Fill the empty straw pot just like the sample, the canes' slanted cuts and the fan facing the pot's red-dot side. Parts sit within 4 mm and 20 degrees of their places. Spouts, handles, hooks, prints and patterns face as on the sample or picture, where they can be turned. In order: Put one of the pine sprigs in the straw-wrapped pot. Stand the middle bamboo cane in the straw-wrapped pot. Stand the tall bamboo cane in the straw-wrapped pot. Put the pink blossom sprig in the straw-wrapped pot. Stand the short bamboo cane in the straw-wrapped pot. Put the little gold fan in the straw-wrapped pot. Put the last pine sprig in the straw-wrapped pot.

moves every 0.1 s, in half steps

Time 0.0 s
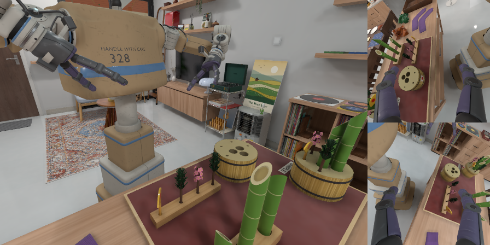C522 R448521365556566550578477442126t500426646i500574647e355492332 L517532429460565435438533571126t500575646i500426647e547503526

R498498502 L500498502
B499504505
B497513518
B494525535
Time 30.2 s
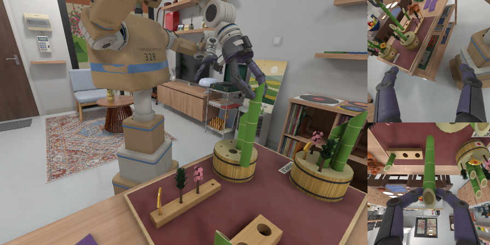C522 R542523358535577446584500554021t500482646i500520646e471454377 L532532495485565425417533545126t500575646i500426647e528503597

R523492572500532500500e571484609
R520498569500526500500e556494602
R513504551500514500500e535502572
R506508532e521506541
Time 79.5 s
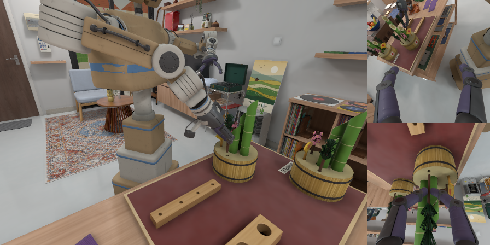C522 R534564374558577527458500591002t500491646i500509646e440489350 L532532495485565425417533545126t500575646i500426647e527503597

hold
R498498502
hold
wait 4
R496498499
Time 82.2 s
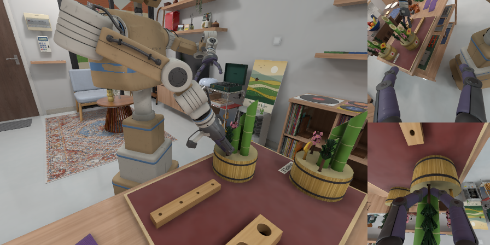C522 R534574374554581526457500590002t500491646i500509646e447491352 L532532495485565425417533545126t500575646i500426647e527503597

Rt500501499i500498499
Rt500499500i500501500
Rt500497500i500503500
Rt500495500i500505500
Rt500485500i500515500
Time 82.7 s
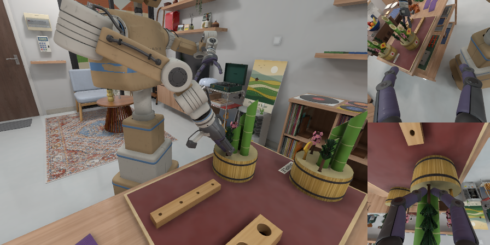C522 R534574374553581526457500590007t500488646i500512647e447491352 L532532495485565425417533545126t500575646i500426647e527503597

Ri500513500
Ri500509500
hold
hold
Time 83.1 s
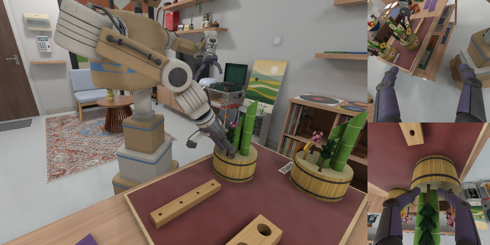C522 R534575374553581526457500590033t500475646i500525647e447491352 L532532495485565425417533545126t500575646i500426647e527503597

hold
hold
R496494499
R485484495
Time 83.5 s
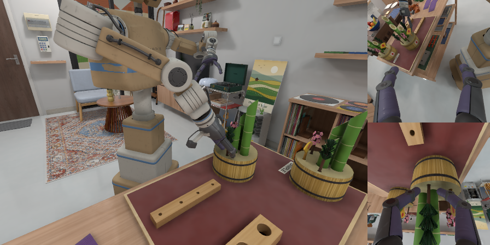C522 R534574374553581526457500590034t500474646i500525647e446491352 L532532495485565425417533545126t500575646i500426647e527503597

R469474492
R443462489
R423454488
R417454488
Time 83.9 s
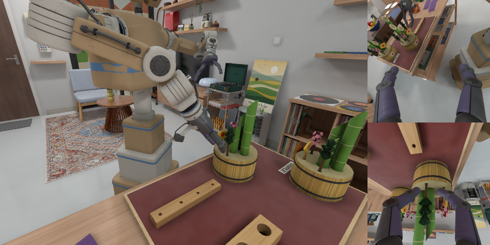C522 R523567372554580525457500590034t500474646i500525647e434488349 L532532495485565425417533545126t500575646i500426647e527503597

R422460492
R444470496
R468482496
R484490499
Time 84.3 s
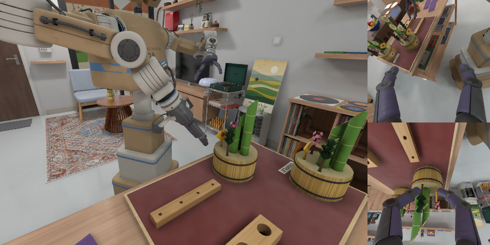C522 R511561370554580525457500590034t500474646i500525647e420487349 L532532495485565425417533545126t500575646i500426647e527503597

hold
hold
hold
hold
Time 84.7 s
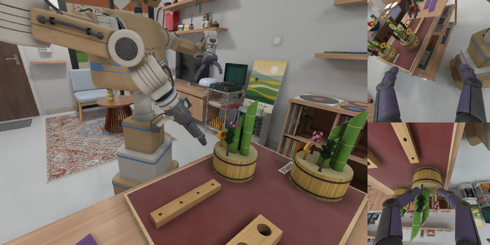C522 R510561370554581526457500590034t500474646i500525647e419487349 L532532495485565425417533545126t500575646i500426647e527503597

hold
hold
hold
hold
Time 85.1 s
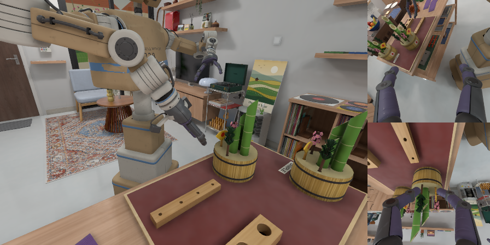C522 R510561370553581526457500590034t500474646i500525647e419487349 L532532495485565425417533545126t500575646i500426647e527503597

done
